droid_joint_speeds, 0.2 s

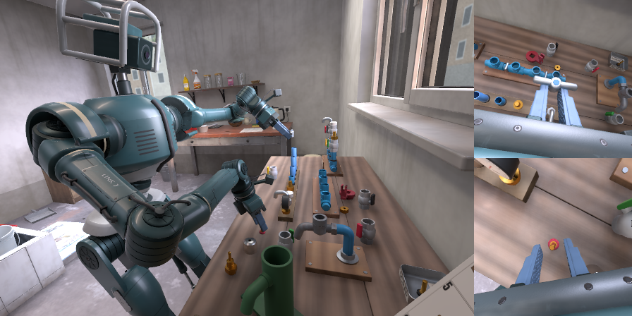R joints 63 15 -87 103 -131 78 46, 407 56 817, 26 22 -94, 67 -74 1, 34. L joints 77 68 -62 132 -124 85 62, 476 265 1063, 71 3 -71, 4 -100 0, 16. Torso joints 374. Base. Camera 579 -536 1222, -35 89 -28, 94 34 -9

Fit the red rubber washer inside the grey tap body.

[-0.01, 0.01, 0.00, 0.01, -0.01, -0.01, 0.01, 1.00, 0.00, 0.00, 0.00, 0.00, 0.00, 0.00, 0.00, 1.00, 0.000, 0.000, 0.000, 0.00]
